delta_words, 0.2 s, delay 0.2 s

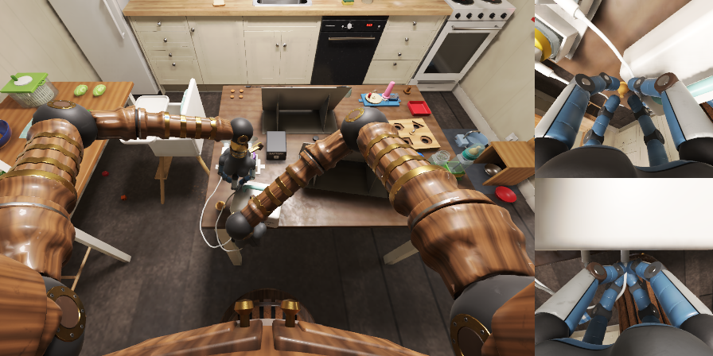R -63 901 320, 5 96 28, 56 20 -81, 0, tips 0 -5 178, 11 4 180, 1 12 181, -10 3 181. L -128 805 504, -16 99 -3, 99 16 -7, 25, tips 0 22 179, 23 0 179, 0 -23 179, -23 0 179. Base. Head 0 57. Camera 939, 0 84 54, 100 0 0

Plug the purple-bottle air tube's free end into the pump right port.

R right 2 away 7 tipaway 1t500523483i462496471m500460470r540497468 L left 1 down 9 tipleft 1 open 12t500512506i500500500m500500499r500500500 B500500500 E499500
